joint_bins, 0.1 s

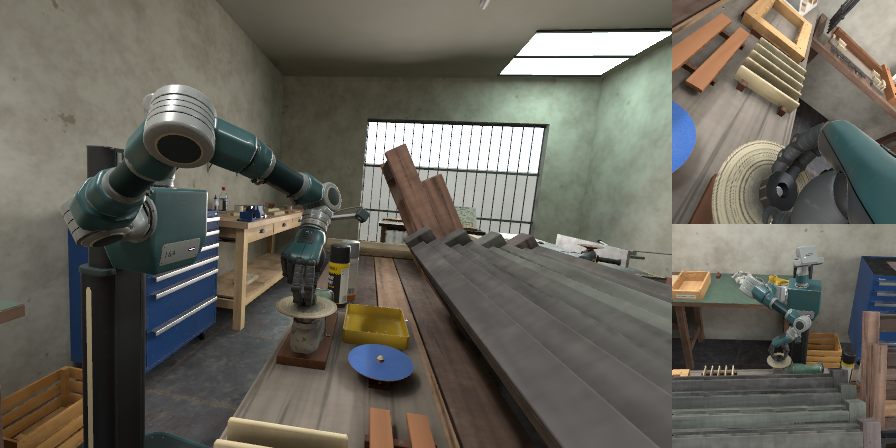R joints 124 16 -121 95 -75 102 -27, 512 -81 137, 0 0 -100, 4 -100 0, 30, tips 15 23 124, 24 67 125, 6 69 125, -10 42 56, -22 41 51. Torso joints 572. Base. Camera 712 -645 354, -26 96 -11, 96 27 7

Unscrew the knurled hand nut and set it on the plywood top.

130 139 133 146 106 116 99 40 128 128 128 128 128 128 128 128 128 128 128 128 128 128 128 127 128 128 128
